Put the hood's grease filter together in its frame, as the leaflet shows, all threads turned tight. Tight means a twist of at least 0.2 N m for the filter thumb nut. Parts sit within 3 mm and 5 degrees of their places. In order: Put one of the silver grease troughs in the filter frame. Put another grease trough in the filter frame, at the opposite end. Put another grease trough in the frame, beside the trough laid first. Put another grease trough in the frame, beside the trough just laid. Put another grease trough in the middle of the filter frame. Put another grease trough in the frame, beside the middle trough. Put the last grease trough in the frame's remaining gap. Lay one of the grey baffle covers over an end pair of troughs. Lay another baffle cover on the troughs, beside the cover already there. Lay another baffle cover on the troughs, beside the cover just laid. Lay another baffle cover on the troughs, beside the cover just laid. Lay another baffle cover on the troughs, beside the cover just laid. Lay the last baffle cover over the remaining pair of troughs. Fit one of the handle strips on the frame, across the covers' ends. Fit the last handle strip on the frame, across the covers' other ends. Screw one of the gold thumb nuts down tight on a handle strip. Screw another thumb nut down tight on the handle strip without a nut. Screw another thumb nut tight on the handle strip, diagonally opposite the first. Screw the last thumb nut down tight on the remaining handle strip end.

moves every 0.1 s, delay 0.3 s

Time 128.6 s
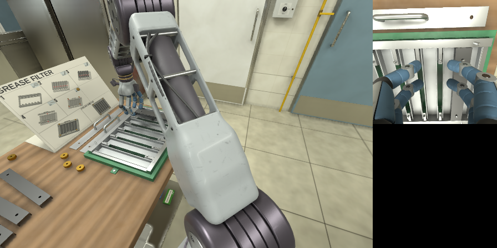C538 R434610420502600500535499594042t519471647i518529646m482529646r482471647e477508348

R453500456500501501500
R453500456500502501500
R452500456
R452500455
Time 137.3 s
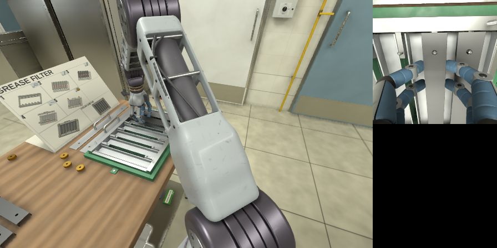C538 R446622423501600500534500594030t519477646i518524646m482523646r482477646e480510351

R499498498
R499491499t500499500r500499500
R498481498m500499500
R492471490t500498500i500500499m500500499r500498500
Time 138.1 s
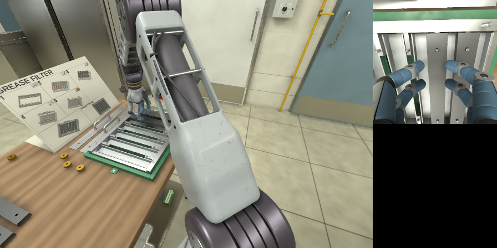C538 R444616421502600500535500594034t519475646i518525646m482525646r482475646e481506348

R455500450m500501500
R455500450499499500500
R455500449
R455500450500499501500
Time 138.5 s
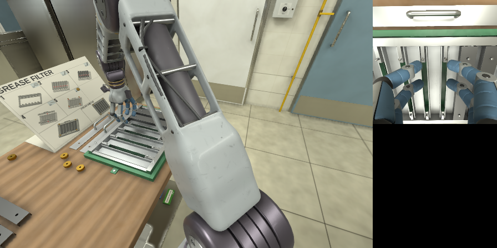C538 R430609405502600500534499594040t519472646i518528646m482528646r482472646e475500338

R456500450
R456500450
R455500450499499500500
R455501450
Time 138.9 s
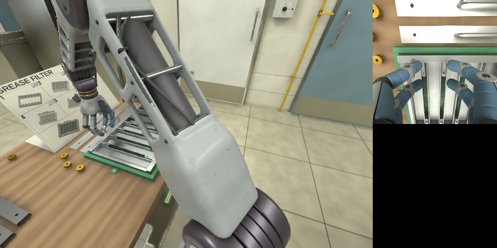C538 R411610385502600500533499595041t519472646i518528646m482529646r482472646e467497328

R455500450
R455500450500499501500
R455500451
R456501450
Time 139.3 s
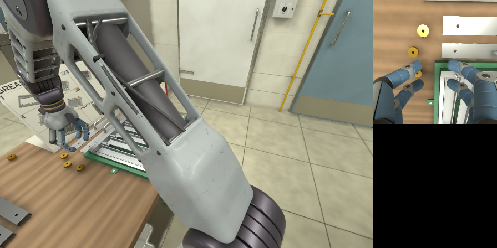C538 R393610364501600500532500595041t519472646i518528646m482529646r482472646e458498318

R456500450
R455501450499499501500
R455500450
R455501450500499500500
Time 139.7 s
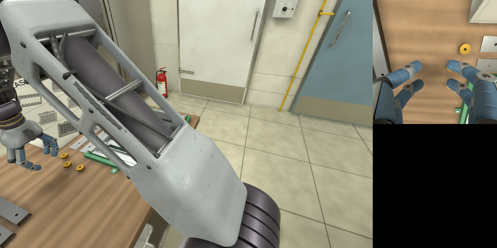C538 R374610344501600500531499595041t519472646i518528646m482529646r482472646e448502309

R455500450500499500500
R455501451
R456500451
R458501453500499501500
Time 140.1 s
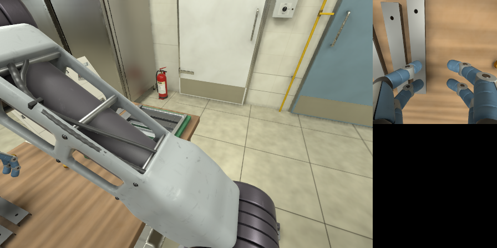C538 R356610324501600500530500595041t519472646i518528646m482529646r482472646e438509300

R461501457
R470501466
R479501476
R489499488
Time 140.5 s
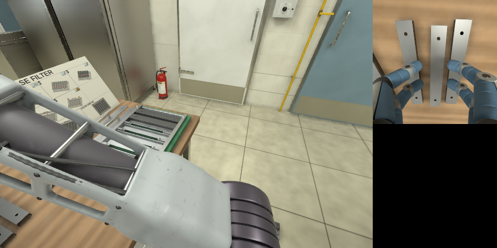C538 R338610304501600500529500596041t519472646i518528646m482529646r482472646e427521290

hold
hold
hold
R500507500
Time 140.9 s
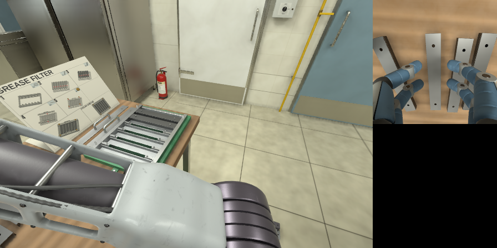C538 R329610294500600500529500596041t519472646i518528646m482529646r482472646e421532285

R501516500
R502526500
R501529500
R501528500
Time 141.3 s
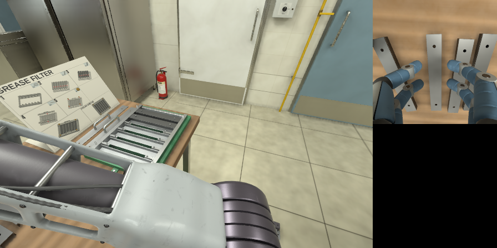C538 R328610294500600500529500596041t519472646i518528646m482529646r482472646e421532285

R501523499t500501500i500499500m500499500r500501500
R501518499t500504500i500496500m500496500r500505500
R500514500
R499508500t500504500i500496500m500496500
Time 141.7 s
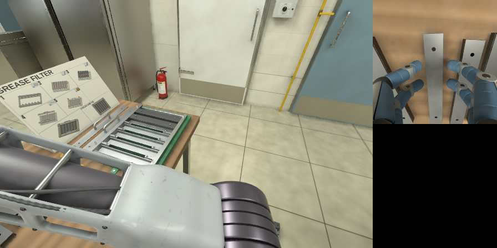C538 R329621294500600500529500596041t519472646i518528646m482529646r482472646e420535285

Rt500504500i500496500m500496500r500505500
R500501500t500499500i500500501m500500501r500501500
Rt500505499i500491498m500491498r500509498
Rt500511496i500482494m500482494r500517494
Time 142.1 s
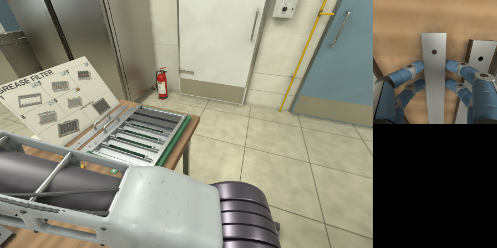C538 R329627293500600500529500596034t519475646i518525646m482526646r482475646e419538285

Rt500516494i500476491m500476491r500523491
Rr500523491
R500496500i500478492m500478492
R500489500t500514495r500522492
R501477501
R503465503
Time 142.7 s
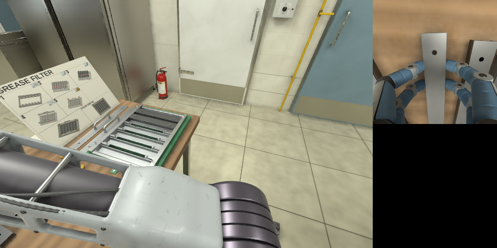C538 R329627294500600500529500596030t519477646i518524646m482523646r482477646e419538285

R511462513
R525470528
R537482540
R544492546
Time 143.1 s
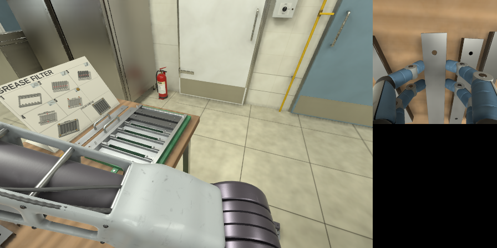C538 R330617294500600500529500596030t519477646i518524646m482523646r482477646e421533285

R545498547500501499500
R545499548
R544499547500501500500
R545500548
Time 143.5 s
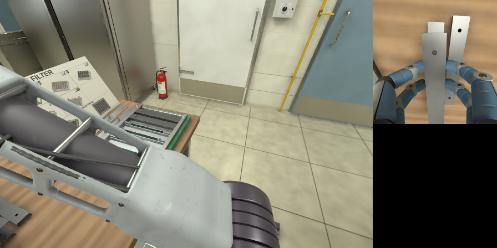C538 R345611310499600500529500596030t519477646i518524646m482524646r482477646e430517292

R545500548
R545500548500501499500
R544499547
R545499547
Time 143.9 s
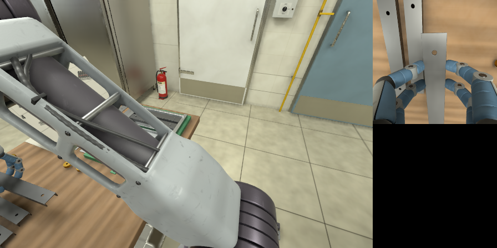C538 R363611330499600500530501595030t519477646i518524646m482524646r482477646e441506301

R545499547
R545499548
R544500547
R544500548500501500500
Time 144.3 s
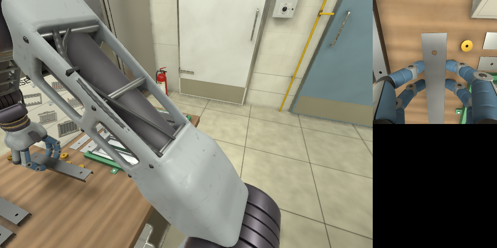C538 R382611349499600499530501595030t519477646i518524646m482524646r482477646e451500310

R544500547
R545500547
R545500547501501499500
R544500548
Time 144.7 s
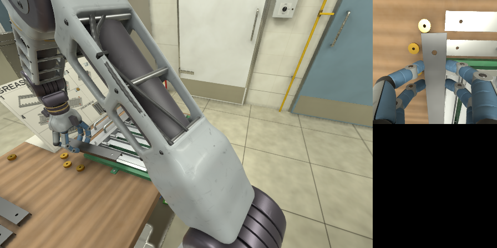C538 R400611368499600499531501595030t519477646i518524646m482524646r482477646e461496319

R544501548
R544502547
R543506545
R540509542500501500500
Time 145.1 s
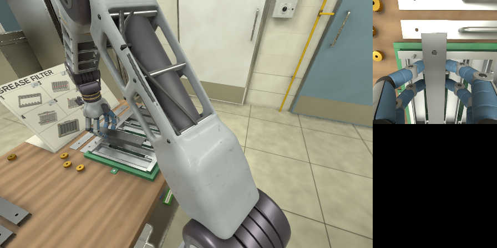C538 R418611387499600500532501595030t519477646i518524646m482524646r482477646e469496328

R533509536
R525507526
R515505516
hold
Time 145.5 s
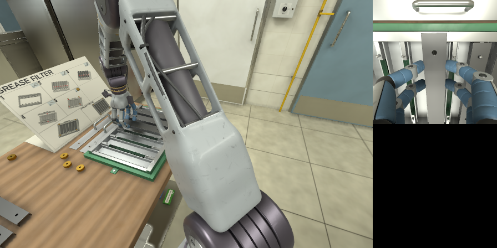C538 R435614405499600499533501594030t519477646i518524646m482524646r482477646e477499338

hold
hold
hold
R500499500501501500500
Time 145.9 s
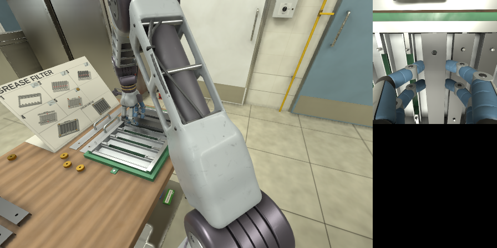C538 R441616411499600499533501594030t519477646i518524646m482524646r482477646e480501343

R499500501501502500500
R499501501501502501500
R499504501501501502500
R501505500
R501506499500500501500
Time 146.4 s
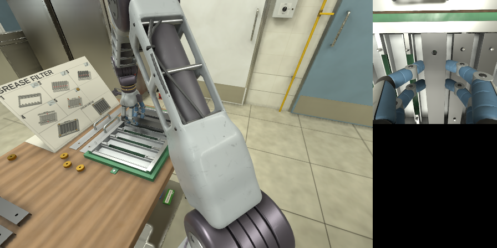C538 R440616411499600501534500594030t519477646i518524646m482524646r482477646e480501342

R502504499
R503503499500500499500
R502504499499500498500
R500506499499500496500
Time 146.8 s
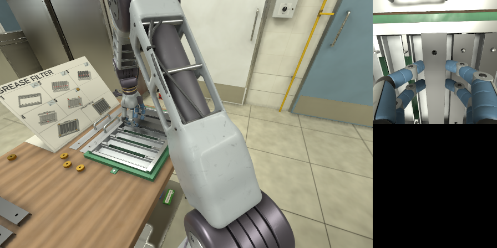C538 R440618411497600501535500594030t519477646i518524646m482524646r482477646e480501343

R499506500499500496500
R499505500499500497500
R499504501
R499505500
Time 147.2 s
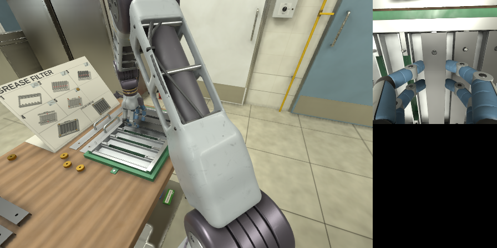C538 R441620410499600501535500594030t519477646i518524646m482524646r482477646e479502344

R500504500
hold
R500501500
hold
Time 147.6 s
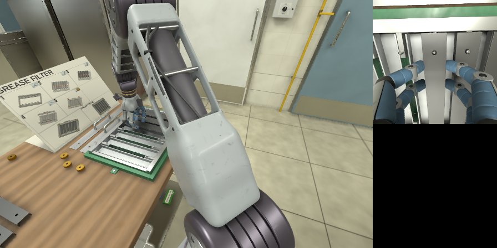C538 R441622411502600500535500594030t519477646i518524646m482524646r482477646e478504345

hold
hold
Rt500510497i500483494m500483494r500516495
R500500499t500503499i500494498m500494498r500506498
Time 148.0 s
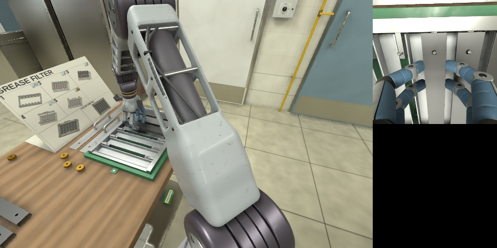C538 R441623411502600500535500594030t519477646i518523646m482524646r482477646e478504345

Rt500499500i500501500m500501500r500499500
R500498498
R500491499t500499500
R498481497500499500500
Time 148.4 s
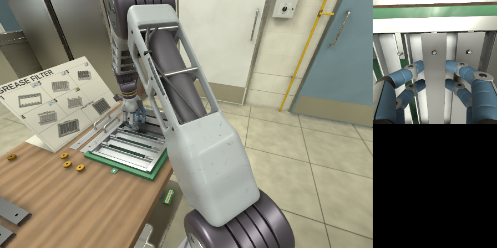C538 R441623410502600500535500594031t519477646i518524646m482524646r482477646e478504345

R493471489500493500500t500498500i500501500m500501500r500498500
R486467478500485500500t500497500i500503500m500503500r500496500
R477476462500475500500
R470489450500468500500t500498500r500497500
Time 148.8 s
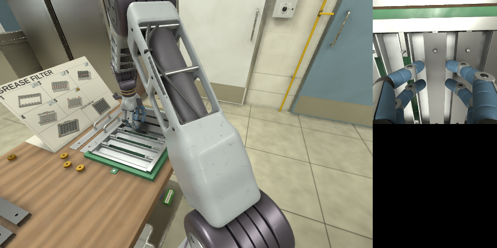C538 R441619410502600500534500594034t519475646i518525646m482525646r482476646e478503343

R466498443499463500500m500501500
R466499442499462500500t500499500m500501500
R466500443499462501500
R466500442500462501500i500501500
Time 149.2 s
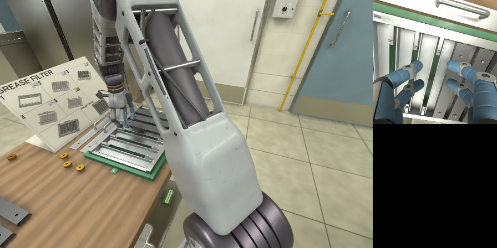C538 R432610396502600501504499600039t519473646i518528646m482528646r482472646e477495332

R465500443500462501500
R465500442499462500500
R466500443499463500500
R466500443499463500500
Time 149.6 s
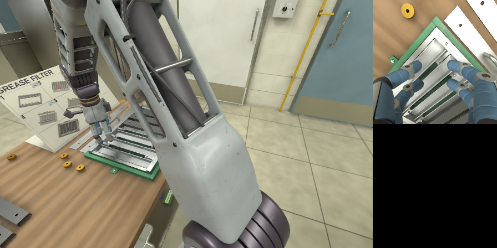C538 R418610373501600501452499588041t519472646i518528646m482529646r482472646e472490320

R466500443499462501500
R465501442499462501500
R466500442499462500500
R466500442499463500500
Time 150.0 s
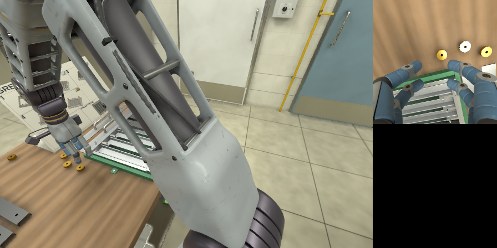C538 R404609349501600501414500551041t519472646i518529646m482529646r482472646e466489309

R466500443499463500500
R465500443499462501500
R465501443499462500500
R466500443499462500500
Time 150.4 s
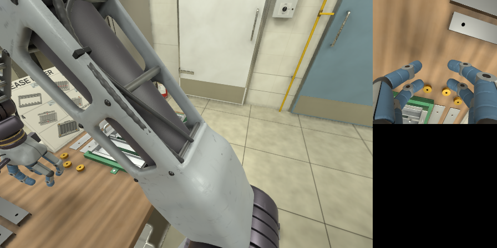C538 R389610326500600501400500500041t519472646i518529646m482529646r482472646e459490299

R466501442499462500500
R466500442499462501500
R465501442499463501500
R465500444499463501500
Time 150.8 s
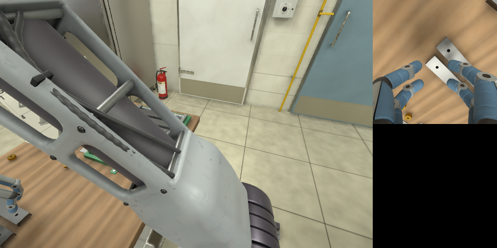C538 R375610303501600501414501449041t519472646i518529646m482529646r482472646e451494289

R467501446500464500500
R471500450500467500500
R477501461500475500500
R484501473499482501500
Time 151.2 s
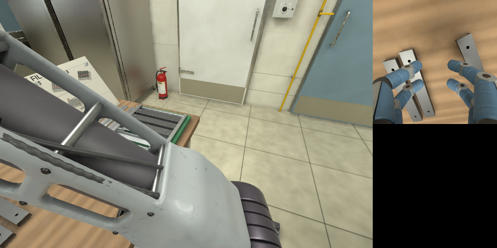C538 R361610279500600500452500412041t519472646i518529646m482529646r482472646e442500278

R491500486499491501500
R497499495
R500500500500500500500
hold
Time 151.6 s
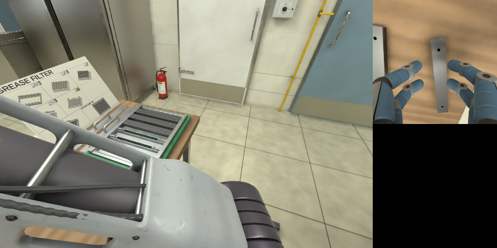C538 R351610263500600500488500401041t519472646i518529646m482529646r482472646e436508270

hold
R499507500
R498515500
R496525500
R496529500
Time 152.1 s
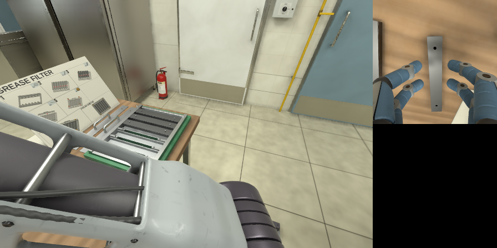C538 R350610262500600500491500400041t519472646i518529646m482529646r482472646e436508269

R497529500
R499523500i500499500m500499500r500501500
R500518500t500503500i500496500m500495500r500504500
R500513500
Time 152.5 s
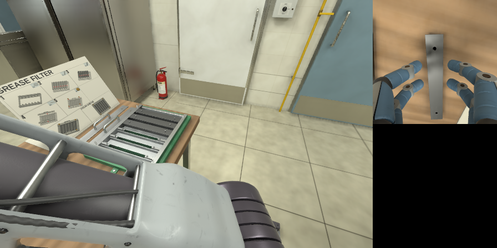C538 R349618262500600500491500400041t519472646i518529646m482529646r482472646e432513269

R500508500t500503500i500496500m500495500r500504500
R500504500t500503500i500496500m500500501r500504500
Rt500503501i500496500m500501500r500499500
Rt500499500i500499500m500498499r500501500
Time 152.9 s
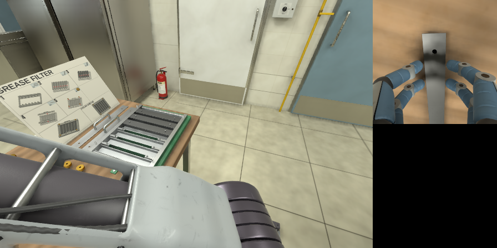C538 R349626262500600500491500400037t519474646i518526646m482526646r482474646e430517269

Rt500505498i500491497m500488496r500510497
Rt500512496i500482494m500480494r500519494
Rt500516495i500477492m500477492r500523492
R500496500
R500488500
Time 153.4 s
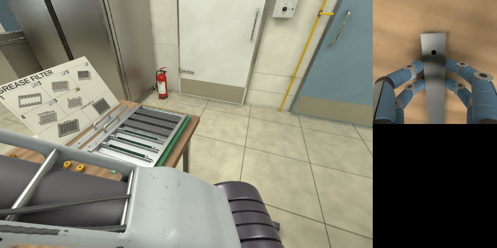C538 R349627262500600500491500400031t519476646i518523646m482523646r482476646e429517269

R501476502
R503464505
R513462516i500479493
R528471531500502500500
R539484545500503500500
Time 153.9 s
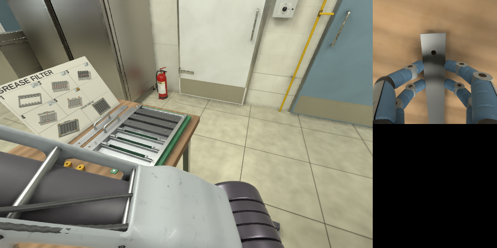C538 R349623262500600500491500400030t519476646i518523646m482523646r482477646e431515269

R543493550500503500500
R544498551500503500500
R545499551500503500500
R545499551500503500500
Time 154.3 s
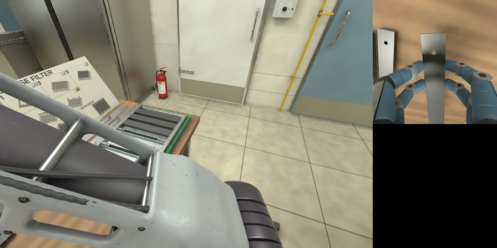C538 R358611273500600500489500401030t519476646i518523646m482523646r482477646e440502275

R545499551501503499500
R545500551501503499500
R545500551
R545499551500503500500
